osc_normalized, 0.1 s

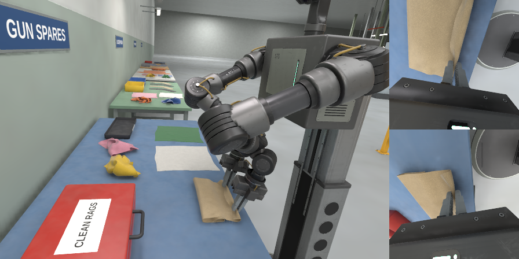R 272 -46 825, 29 14 -95, -96 3 -29, 8. L 279 107 825, 28 -15 -95, -96 4 -29, 8. Base. Camera 587 791 1351, -18 -93 -32, -98 17 7

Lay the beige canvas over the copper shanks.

[-0.015, -0.002, 0.019, 0.003, -0.002, -0.007, 0.58, -0.016, 0.002, 0.016, 0.000, 0.000, 0.000, 0.68, 0.000, 0.000, 0.000]
